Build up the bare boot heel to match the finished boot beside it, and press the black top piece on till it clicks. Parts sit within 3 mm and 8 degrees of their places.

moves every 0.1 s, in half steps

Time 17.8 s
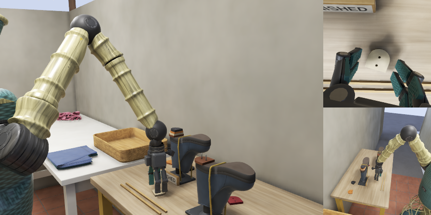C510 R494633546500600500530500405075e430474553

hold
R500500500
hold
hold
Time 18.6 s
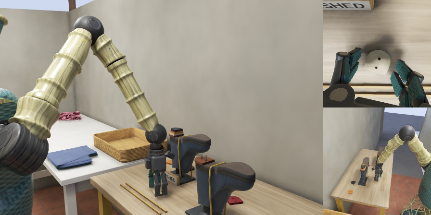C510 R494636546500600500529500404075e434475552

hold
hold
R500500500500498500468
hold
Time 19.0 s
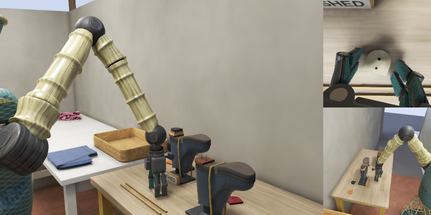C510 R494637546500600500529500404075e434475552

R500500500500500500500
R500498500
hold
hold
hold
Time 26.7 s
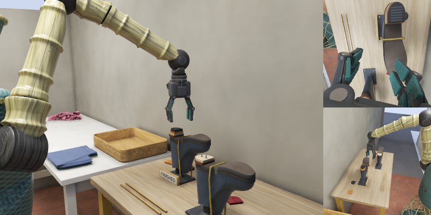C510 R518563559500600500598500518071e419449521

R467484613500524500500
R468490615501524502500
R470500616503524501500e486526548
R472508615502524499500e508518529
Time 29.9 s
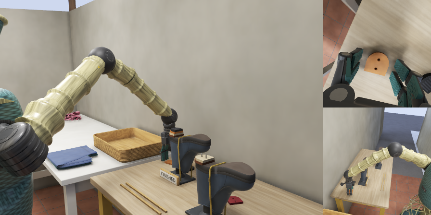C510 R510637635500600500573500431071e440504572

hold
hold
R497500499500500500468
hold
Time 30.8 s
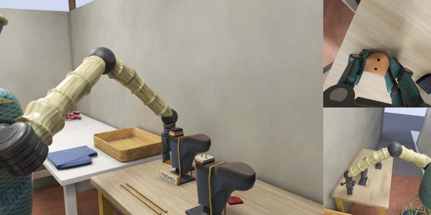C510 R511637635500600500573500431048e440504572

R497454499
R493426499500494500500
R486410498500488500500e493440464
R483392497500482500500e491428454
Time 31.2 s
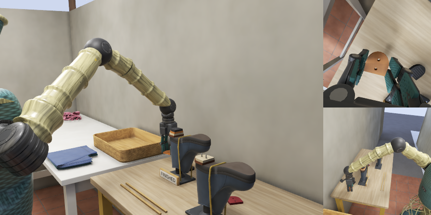C510 R509620635501600500577500436048e438495568

R481382496500478500500
R475378493500476500500
R474380490498474501500
R483386471498474501500
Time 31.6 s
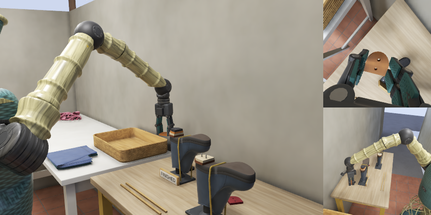C510 R504595633501600501587499451048e432479557

R492396447499474503500
R500412421499474503500
R512430403498474501500e497434420
R519450391498476501500e505442417
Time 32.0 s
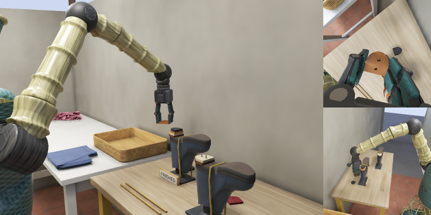C510 R505577615501600501595499469048e430464541

R523464385498476501500e507448418
R528474380498474501500e507456422
R530478380498474501500e513460420
R531486381498474501500e521466414
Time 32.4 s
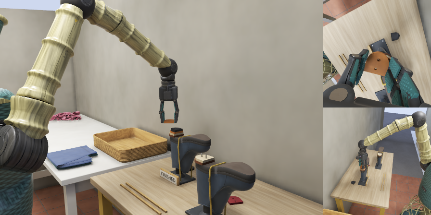C510 R510571590500600501599500487048e432453523

R532492381498474501500e527470412
R532496381498474501500e528474411
R532496381500474500500e528476409
R533500382499476498500e528482409
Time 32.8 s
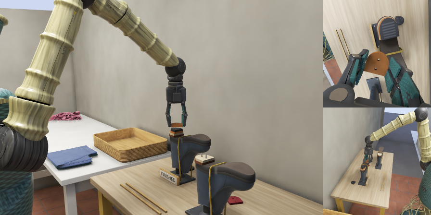C510 R517570564500600501600500507048e438447503

R534502380497476499500e529486408
R534502380498474501500e528492409
R534502380498474501500e526494405
R533504382497474499500e524498406
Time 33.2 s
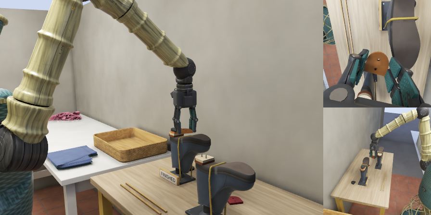C510 R523571542500600501597500523048e443445482

R533506382499474498500e522502407
R533508382500474500500e515504419
R533510382498476501500e497498460
R530512395497476499500e489494496
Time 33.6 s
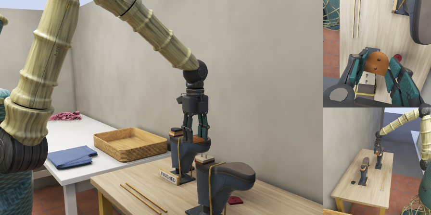C510 R531573513500600501590500543048e446445465

R527514412497476499500e492496508
R520516432497480499500e498500505
R516516447497486499500e503502503
R509516470499492498500e504500509
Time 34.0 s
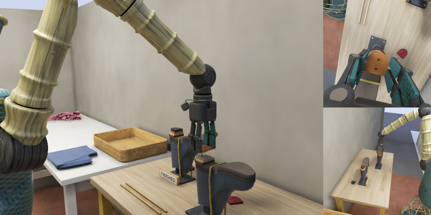C510 R535576499500600501583500555048e446445465

R502514486e503500516
hold
hold
hold
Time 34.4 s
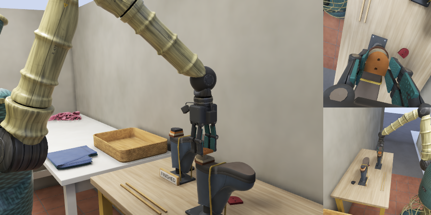C510 R535578498500600500583499556048e446445467

hold
R500500500
R500502500e499500513
Re499500522
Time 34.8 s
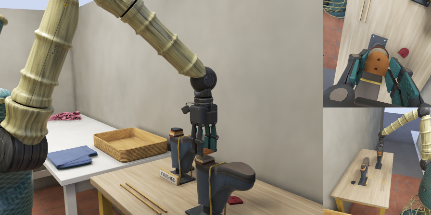C510 R536578498500600500583499556048e446445468

R500504500e498500525
R500508500e500502524
R498510501e502502525
R498508501e500502524
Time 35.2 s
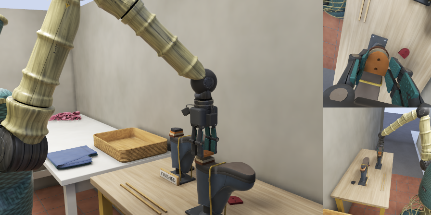C510 R536580498500600501583500556048e446445473

R498506501e500502524
R499508498e501504522
R500510500e505502515
R498510501e505504507
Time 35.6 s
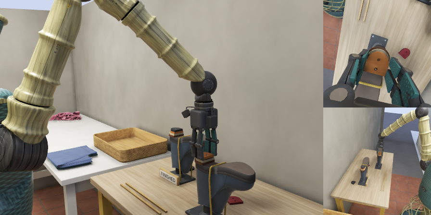C510 R536582498500600500583499556048e446446477

R498508501e505502502
R498506501e504502500
R498506501e506502499
Re504502498
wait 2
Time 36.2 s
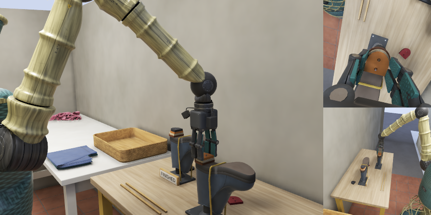C510 R536582498501600500583499556048e447446478

R500500500500500500500
hold
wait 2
R498500501500500500519
hold
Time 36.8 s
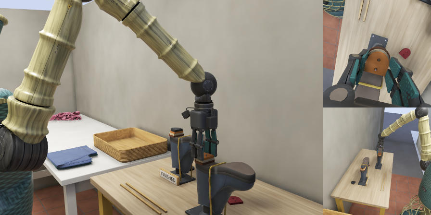C510 R536582498500600500583500556048e447446478

hold
hold
R500494504
R500484515
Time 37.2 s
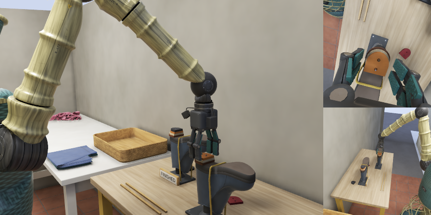C510 R536582498500600500583500556067e447446478

R502472534
R505466561500494500500
R508468586500486500500
R509476605500480500500e506508543
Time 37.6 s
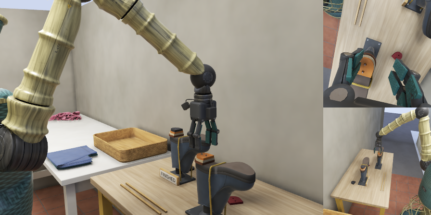C510 R537576511500600500580500560067e445446482

R512480615500476500500e511512550
R511484620500474500500e517516547
R511486618500474500500e521520543
R511490618502474499500e524522544
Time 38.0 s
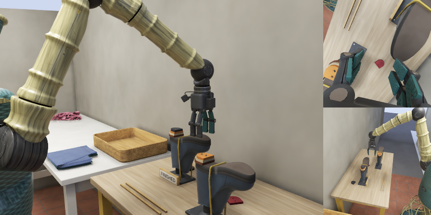C510 R540572536500600499568501573067e448449493

R512492617502474499500e525524546
R511494620503472501500e526528550
R511496620503472501500
R511500618502474499500
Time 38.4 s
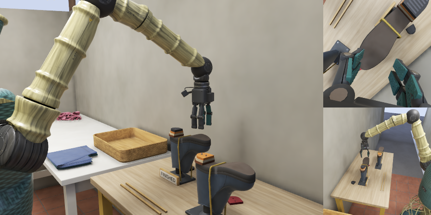C510 R542571561500600499552501586067e454455505

R509506619502474499500
R507512619502474499500
R506522618502474499500e527546565
R505534614502474499500
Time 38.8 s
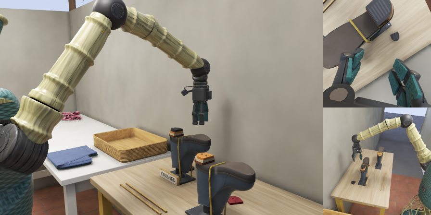C510 R544573587500600499534501594067e460465518

R499548606502474499500
R493568593502474499500
R488588571502474499500
R482604543502474499500e521546539
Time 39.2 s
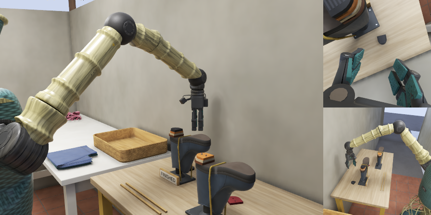C510 R543588607499600499515501599067e467477531

R478612519502474499500e520540526
R476614504502474499500e523536518
R477614497502474499500e526536515
R479610498502474499500e528540514
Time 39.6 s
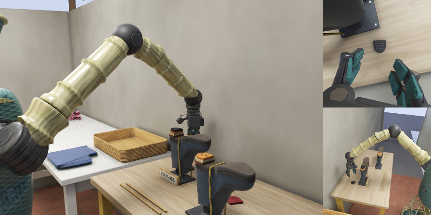C510 R538612610500600499496501600067e472486536

R482596499502474499500e525540513
R486576498502474499500
R490556498500476500500
R496536500500482500500
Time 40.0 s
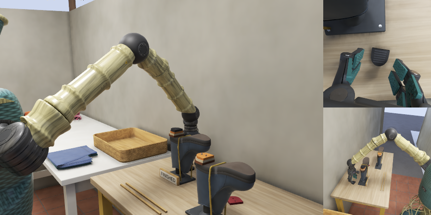C510 R535629609500600500477500597067e477494538

R497524499500488500500
R498510501502494499500
hold
hold
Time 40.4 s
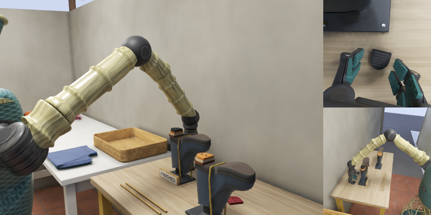C510 R535633609500600500471500596067e479495538

hold
R495510504500494500500
R492520508500488500500
R493520505
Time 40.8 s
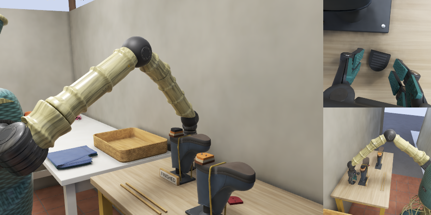C510 R534635610500600500467500594067e479497539

R499514503
hold
hold
R498498501500500500468
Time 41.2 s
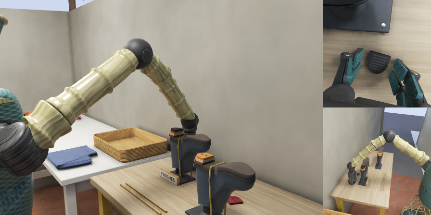C510 R534637611500600500466500594067e480498539

hold
hold
hold
hold
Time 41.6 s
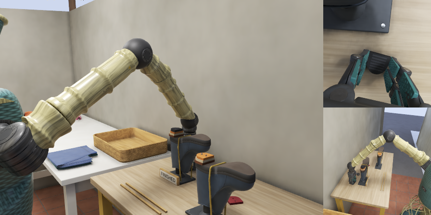C510 R534637611500600500466500594044e480498539

hold
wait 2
R500484500
R502466499
R504444498
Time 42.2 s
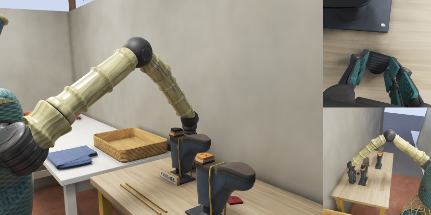C510 R534633611500600500466500594044e479496538

R504430500
R510416502e481462482
R513410501498502501500
R515408500498516501500
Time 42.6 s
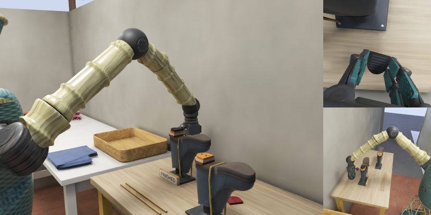C510 R536616611500600500467500594044e476488534

R517408499500536500500
R518410501500560500500
R519408498500576500500
R518410487498584501500e447466515
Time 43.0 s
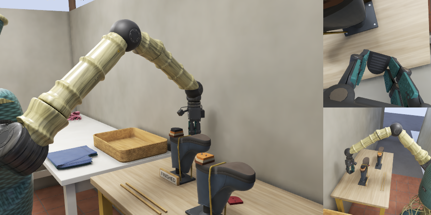C510 R540597610500600500507500600044e469480533

R516412473498586501500
R512424453500586500500
R508436435499584498500
R504448424498584501500e447460493
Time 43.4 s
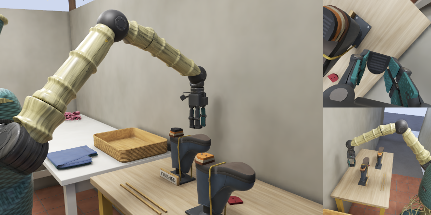C510 R543582603500600501559499581044e458471532

R501456419498584501500e447464495
R499468413498584501500e448468497
R497474409498584501500e449472499
R494482408498584501500e452478501
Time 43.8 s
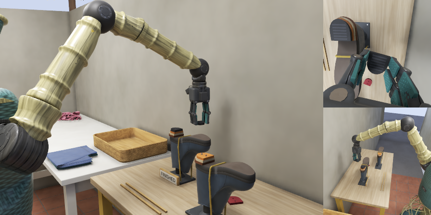C510 R543573585500600501595500530044e447464531

R494488408498586501500e452482506
R494492407498586501500e457488510
R492494407498584501500e460492513
R491496406498584501500e463496516
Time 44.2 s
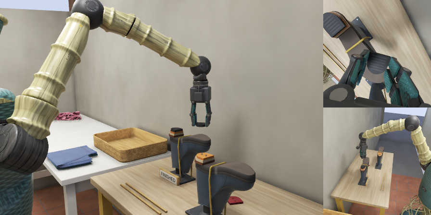C510 R542570562500600501591500460044e437461532

R491498406498584501500e468500521
R490500408498584501500e473504523
R492502407498584501500e477508523
R492502407498584501500e483512525
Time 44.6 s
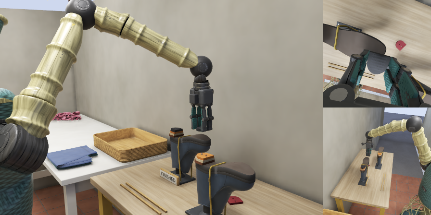C510 R540570542500600500549500413044e431461536

R492502407498584501500e489514525
R492504407498586501500e494516527
R490506408498586501500e501520526
R491508406498584501500e507522525
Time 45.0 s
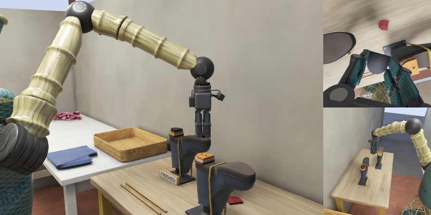C510 R538571525500600500495500400044e430464541

R491510410500584500500e514524527
R492512418500584500500e517528529
R493514429498582501500
R494516448498568501500
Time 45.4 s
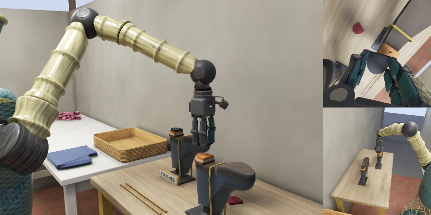C510 R536573504500600501431501427044e434469546

R497516464498548501500
R497516477498526501500
R498512490
R498506496
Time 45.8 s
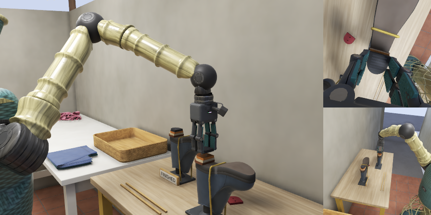C510 R536577499500600500416500445044e437472548

hold
hold
hold
R499500503
R497502503
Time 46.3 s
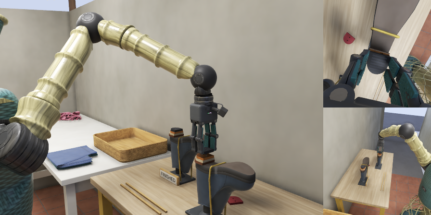C510 R536577499500600500417500445044e437472548

R497506503
R498508501
R498510501
R500510500
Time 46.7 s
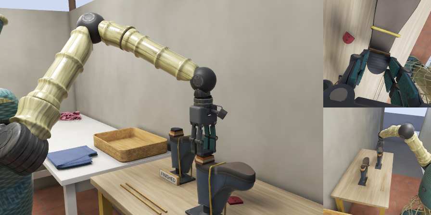C510 R535579499500600500417500445044e437473548

R500506500e502506505
Re501506506
hold
hold
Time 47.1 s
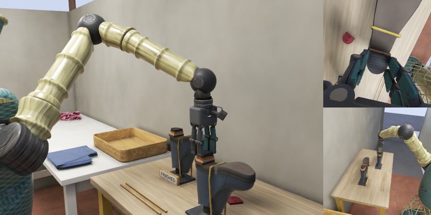C510 R535580499500600500417500445044e438474549

R498504501
R498510501
R500512500
R500516500
